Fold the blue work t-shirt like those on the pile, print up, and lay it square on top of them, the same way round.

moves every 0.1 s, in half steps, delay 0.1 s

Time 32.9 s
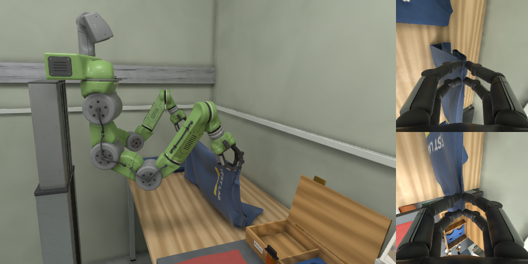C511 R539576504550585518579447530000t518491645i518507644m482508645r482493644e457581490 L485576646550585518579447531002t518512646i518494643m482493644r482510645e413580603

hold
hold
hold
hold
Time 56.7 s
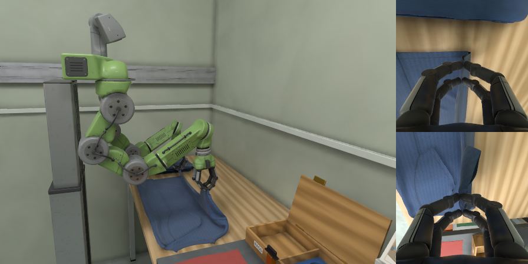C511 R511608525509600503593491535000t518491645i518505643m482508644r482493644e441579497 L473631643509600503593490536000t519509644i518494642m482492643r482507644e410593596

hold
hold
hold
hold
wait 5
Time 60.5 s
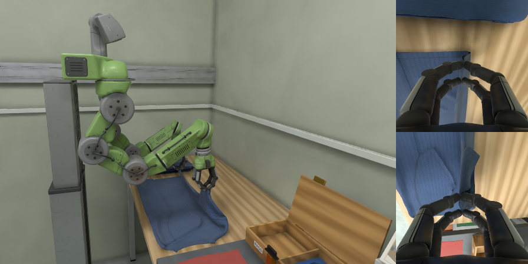C511 R511608525509600503593490535000t518491645i518505643m482508644r482493644e441579497 L473631643509600503593490536000t519509644i518494642m482492643r482507644e410593596

R428514473500500497500e423508469 L470504490500500497500
R431516474502500496500e427508471 L470504490502500496500
R437526474 L474506492
R441530476 L479508491
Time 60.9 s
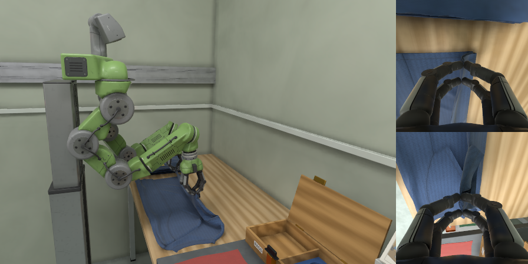C511 R497611519512599504593487535000t518491645i518505643m482508644r482493644e427582491 L468632641512599504592488536000t519509644i518495642m482492643r482507644e405595593

R446534480500500500500 L481512491502500499500
R449538481500500497500 L480514493500500497500
R453542483 L480514493500500497500
R455544483 L482514493500500497500
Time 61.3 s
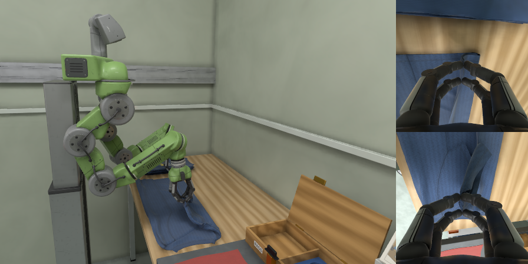C511 R486619515514599505592486535000t518491645i518505643m482508644r482493644e414586485 L464634639513599505592486536000t519509644i518495642m482492643r482507644e401597589

R461546484502500499500 L485514493
R466548488 L486518495500500497500
R473550490500500497500 L489518495502500496500
R480552493 L492518496
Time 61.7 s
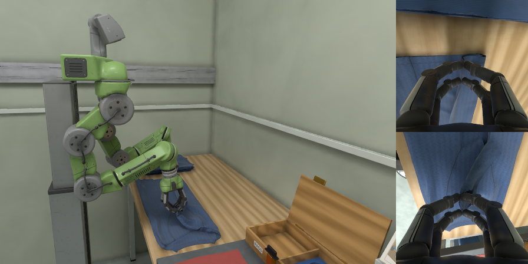C511 R479628512515599506592484535000t518491645i518505643m482508644r482493644e403589481 L461638638515599505592484536000t519509644i518495642m482492643r482507644e397598586

R485554493500500497500 L493518498500502497500
R489552495 L497518500500500497500
R494532499502500499500 L497512500
R497512500502500499500 L499502498502500499500
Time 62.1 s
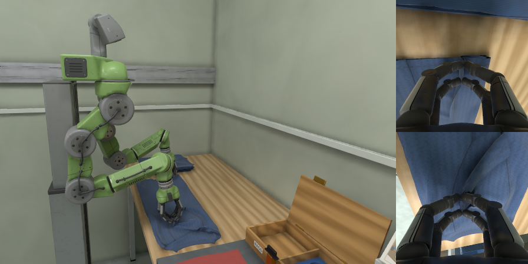C511 R476639511516599505592483535000t518491645i518505643m482508644r482493644e397590478 L460642638517598506592482536000t519509644i518495642m482492643r482507644e395599584

L499500498
hold
hold
hold
R503498500
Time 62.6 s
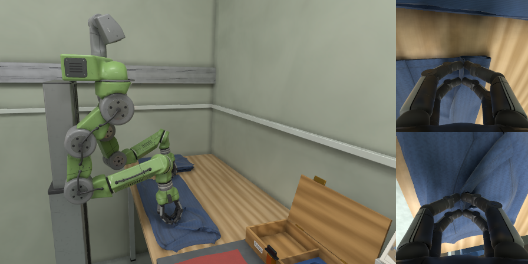C511 R476640511516598506592483535000t518491645i518505643m482508644r482493644e396590477 L460642638517598506592482536000t519509644i518495642m482492643r482507644e395599584

L500500500
hold
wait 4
R502500499
hold
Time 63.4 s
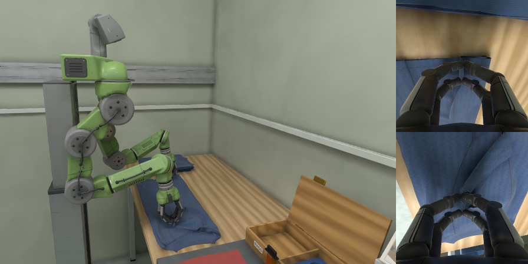C511 R476639511516598506592483535000t518491645i518505643m482508644r482493644e396591478 L460642638517598506592482536000t519509644i518495642m482492643r482507644e395599584

hold
hold
hold
hold
Ri500473483
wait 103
Rt501520489i500474484m500472483r500528483 Li500526485m500528484r500472483
R497500500t501518490i500476486m500474485r500525485 Lt500481490i500525486m500527485
Rt500517491i500477487m500475486r500524486 Li500524486r500473484
R496500498t500513494i500483492m500481491r500519491 L497500500t500485493i500518490m500521489r500479488
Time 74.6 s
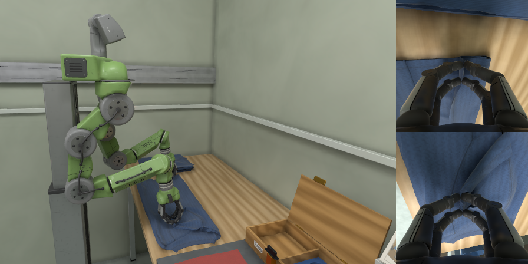C511 R477640511516598506592483535000t518491644i518506643m482508644r482493644e397591478 L460642638517598506592482536000t519509644i518495643m482492643r482507644e395599584

Rt500503499i500497499m500495498r500505498 Lt500496499i500503499m500506498r500494497
R496498498t500494502i500509503m500507502r500493502 L494500499t500506502i500491504m500493503r500507502
R493498498i500510503m500508502r500492502 L493498498i500490504m500492503r500509503
R493500498t501490502i500514503m500513502r500487502 L493498498t500511501i500485503m500486502r500514502
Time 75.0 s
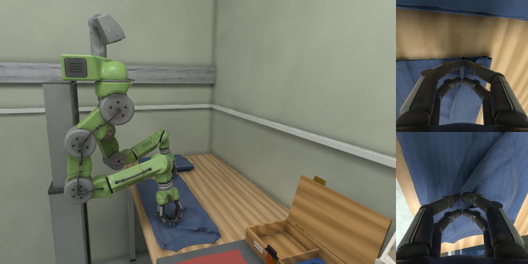C511 R476639511516598506592483535006t518488646i518510645m482510645r482490645e396590478 L460642638517598506592482536005t519512646i518491645m482490645r482510645e394599584

R492500496t501497500i500505501m500505501r500495501 L493498498t500503501i500494501m500495501r500505501
R490498497t500494500i500507500m500506500r500493500 L493500498t500506500i500493500m500494500r500506500
R490498497t500498500i500502500m500501500r500498500 L493500498t500502500i500498500m500498500r500502500
R490500497t500493500i500507500m500506500r500493500 L492498496t500506500i500494500m500494500r500506500
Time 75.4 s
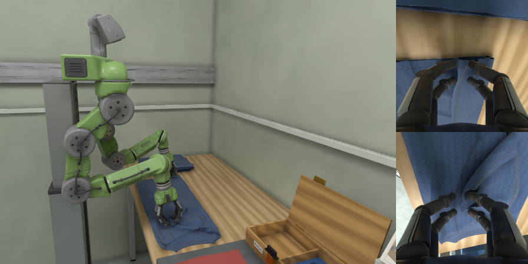C511 R474639510516598506592483535023t519480647i518520647m482520646r482480646e394590477 L458642637517598506592482536024t519520647i518480647m482480647r482520647e393599583

R490500497t500498500i500502500m500502500r500498500 L492498496t500502500i500498500m500498500r500502500
R489498495t500494500i500507500m500507500r500493500 L490498497t500506500i500494500m500493500r500507500
R489498495t500498500i500502500m500503500r500498500 L489500495t500502500i500498500m500498500r500502500
R484498495t500494500i500506500m500507500r500494500 L485498493t500506500i500494500m500494500r500506500
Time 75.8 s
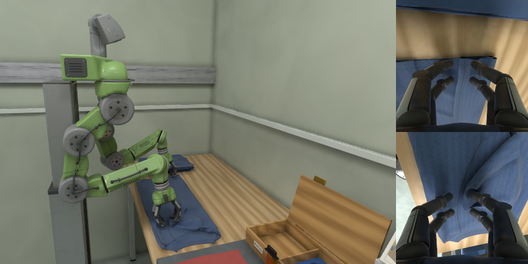C511 R472639510516598506592482535034t519475647i518525647m482525647r482475646e392589476 L457642637517598506592482536034t519525647i518475647m482475647r482525647e392599582

R478498494t500498500i500502500m500502500r500498500 L481494494t500502500i500498500m500498500r500502500
R479494491t500495500i500506500m500506500r500494500 L478490494t500505500i500494500m500494500r500506500
R481492491t500498500i500502500m500502500r500498500 L480490493t500501500i500498500m500498500r500502500
R489488495498498504500t500496500i500505500m500505500r500495500 L487484492498498507500t500504500i500495500m500495500r500505500
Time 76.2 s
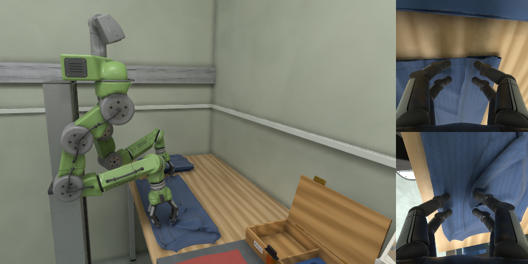C511 R468638508516598506592483535044t519470647i518530647m482530647r482470647e389586474 L453640635517598506592482536044t519530647i518470647m482470647r482530647e390598579

R497480500495496511500t500498500i500502500m500502500r500498500 L494478495495496514500t500502500i500498500m500498500r500502500
R507470502493496515500t500496500i500504500m500504500r500496500 L500468497495494516500t500504500i500496500m500496500r500504500
R512460503495496516500t500498500i500502500m500502500r500498500 L504460495493494515500t500502500i500498500m500498500r500502500
R516450505495496516500t500497500i500503500m500503500r500497500 L504450492493494515500t500503500i500496500m500496500r500503500
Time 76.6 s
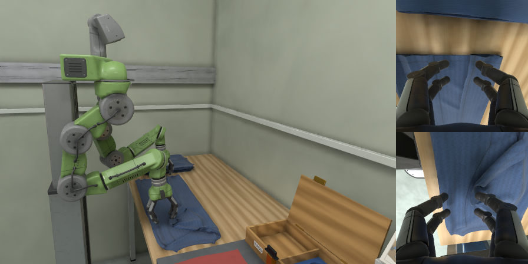C511 R468634508509600503592490538051t519466647i518533647m482533647r482467647e392587475 L451635634509600504592490539050t519533647i518467647m482467647r482533647e392597581

R518446507493496515500 L504446492493496515500
R514462505495496511500i500502500m500502500r500498500e537490513 L502462493495498511500m500498500r500502500e515460514
Re519494509 L500482497
R500498500
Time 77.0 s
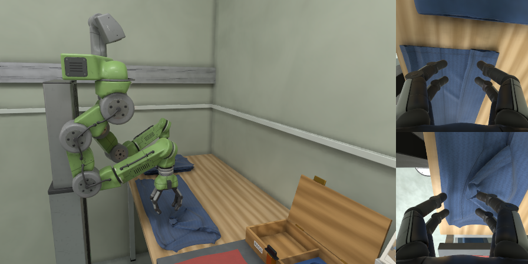C511 R471625509501600500591499541055t519464647i518535647m482535647r482465646e402585480 L452626633500600500591499542055t519535647i518464647m482464647r482535647e397590585

hold
R501500502500502500500
R517502513500508503500
R536504528496516505500
R548508535496520508500
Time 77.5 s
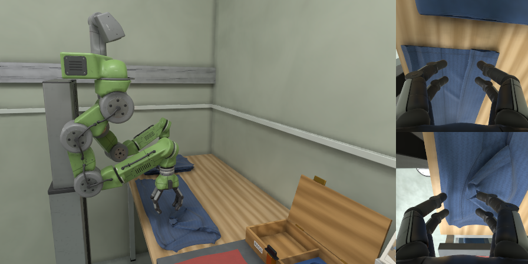C511 R472625510499600500592501538055t519464647i518536647m482536647r482464646e405585481 L452626633500600500591500541056t519535647i518464647m482464647r482536647e397589586

R546510533494522509500
R540510531496522508500
R533510528496520508500 L499500498
R527514523496520508500
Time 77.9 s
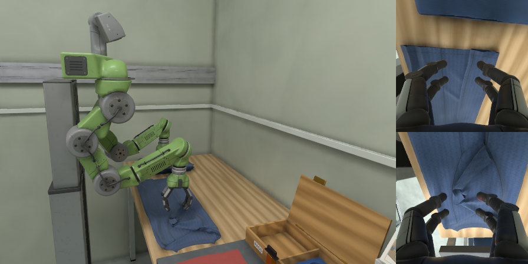C511 R481627517493600496597508524055t519464647i518536647m482536647r482464646e419586487 L452626633500600500591500541056t519535647i518464647m482464647r482536647e397589585

R522514516495520506500
R514516512496522505500
R509516509498522507500
R504520505498514504500
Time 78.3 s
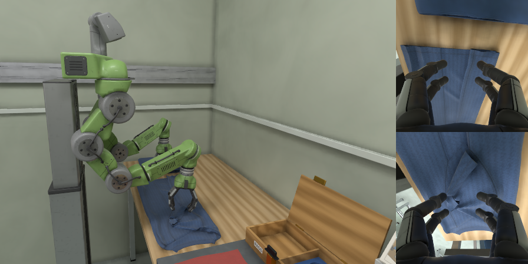C511 R486630521486599494599514509055t519464647i518536647m482536647r482464646e427586491 L452626633500600500591500541056t519535647i518464647m482464647r482536647e397589585

R498524501
R493530500
R492532499
R490528497
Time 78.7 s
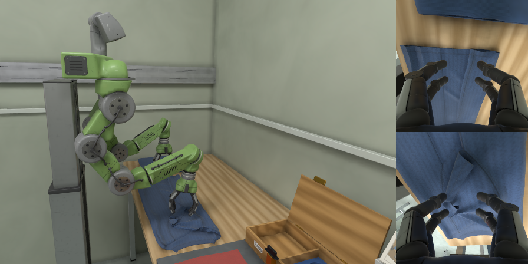C511 R486636522484599494599516503055t519464647i518536647m482536647r482464646e428589491 L452626633500600500591500541056t519535647i518464647m482464647r482536647e397589585

R490520497
R488510497
R488504497
R486502498
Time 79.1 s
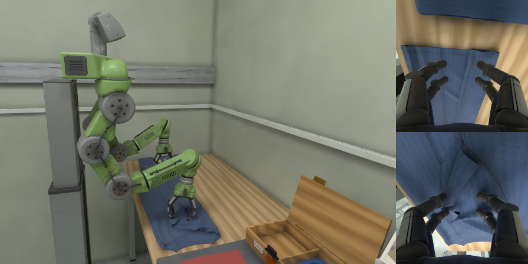C511 R484640522484599494599516503055t519464647i518536647m482536647r482464646e427592490 L452626633500600500591500541056t519535647i518464647m482464647r482536647e397589585

R486500498
R485500496
R482500496
R479500495
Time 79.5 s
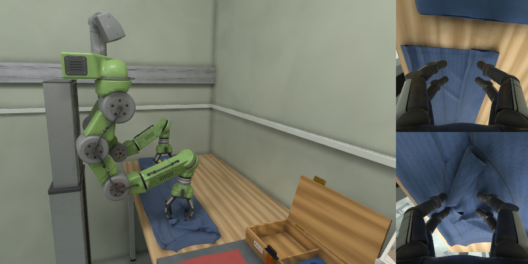C511 R481641521484599494599516503055t519464647i518536647m482536647r482464646e424592489 L452626633500600500591500541056t519535647i518464647m482464647r482536647e397589585

R478500494
R478500494
R476500495
R476498495
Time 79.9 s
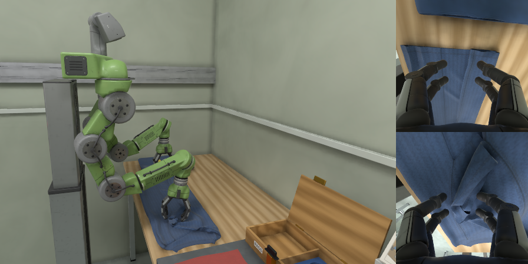C511 R477641520484599494599516503055t519464647i518536647m482536647r482464646e421592487 L452626633500600500591500541056t519535647i518464647m482464647r482536647e397589585

R472500493
R472500493
R471500494
R470500492
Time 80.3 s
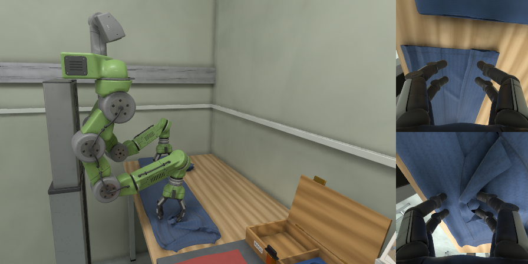C511 R472641519485599494599516503055t519464647i518536647m482536647r482464646e417592484 L452626633500600500591500541056t519535647i518464647m482464647r482536647e397589585

R469500491
R469500491
R470500492
R476500495
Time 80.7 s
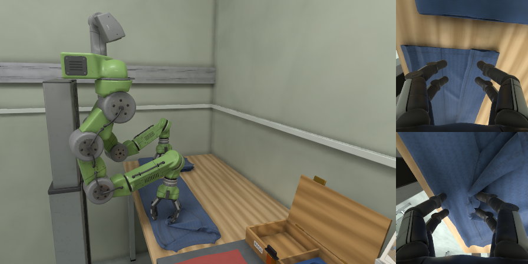C511 R466641517485599494599516503055t519464647i518536647m482536647r482464646e412592481 L452626633500600500591500541056t519535647i518464647m482464647r482536647e397589585

hold
hold
hold
hold
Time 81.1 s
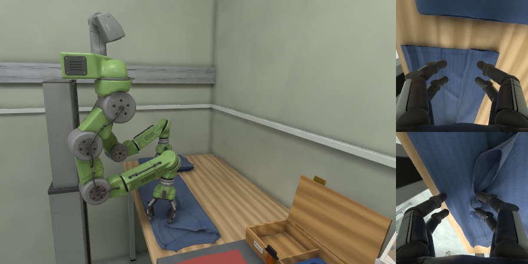C511 R463641517485599494599516503055t519464647i518536647m482536647r482464646e410592479 L452626633500600500591500541056t519535647i518464647m482464647r482536647e397589585

hold
R499500498
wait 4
R489500498
R479500495
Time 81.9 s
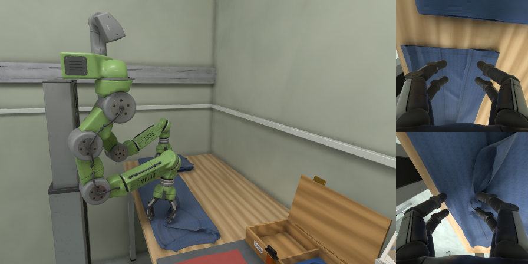C511 R463641517484599494599516503055t519464647i518536647m482536647r482464646e410592479 L452626633500600500591500541056t519535647i518464647m482464647r482536647e397589585

R475500493
R475498493
R476498495
R479498495
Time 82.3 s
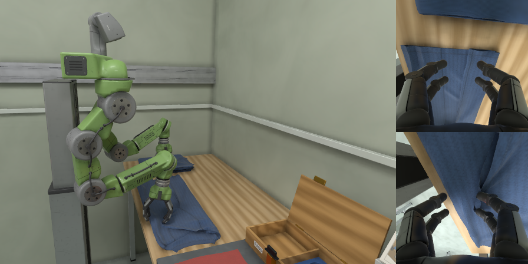C511 R458641516485599494599516503056t519464647i518536647m482536647r482464646e406591476 L452626633500600500591500541056t519535647i518464647m482464647r482536647e397589585

R479498495
R481498494
R482498496
R485496496
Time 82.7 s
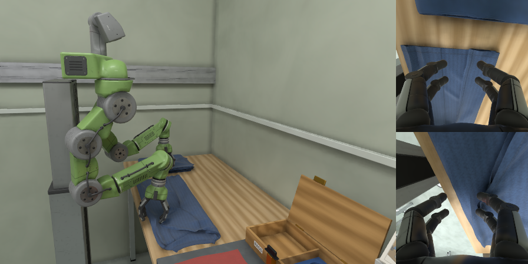C511 R455640515485599494599516503056t519464647i518536647m482536647r482464646e404590473 L452626633500600500591500541056t519535647i518464647m482464647r482536647e397589585

R485494496
R485490496
R488484497
R492478499
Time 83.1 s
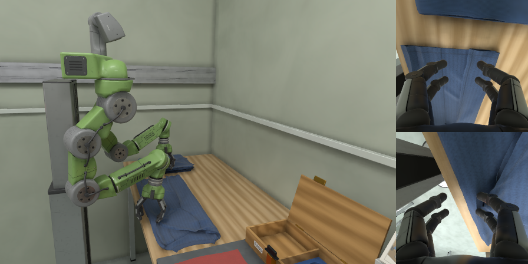C511 R451639514484599494599516503056t519464647i518536647m482536647r482464646e402589470 L452626633500600500591500541056t519535647i518464647m482464647r482536647e397589585

R496476501502496499500
R500472500502490499500
R503466500502486499500
R506460501503486498500
